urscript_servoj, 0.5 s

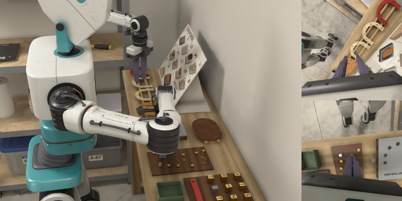R joints 94 40 -102 119 -92 80 -83, 375 -137 33, 0 0 -100, 31 95 0, 3. L joints 109 69 -100 123 100 -93 3, 366 297 126, 0 0 -100, 77 63 0, 34. Torso joints 385. Base. Camera 102 -1215 957, 17 83 -53, 98 -20 0
servoj([1.6376, 0.6936, -1.7767, 2.0823, -1.6061, 1.4038, -1.4424]) # right
rq_move(250) # right
servoj([1.9024, 1.2128, -1.7508, 2.1463, 1.7413, -1.6213, 0.0440]) # left
rq_move(186) # left
set_torso([0.385])
set_base([0.000, 0.000, 0.0000])

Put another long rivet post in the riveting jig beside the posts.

servoj([1.6809, 0.6822, -1.7345, 2.0859, -1.5425, 1.4476, -1.4339]) # right
rq_move(255) # right
servoj([1.9022, 1.2135, -1.7510, 2.1461, 1.7411, -1.6211, 0.0431]) # left
set_base([0.000, 0.000, -0.0002])
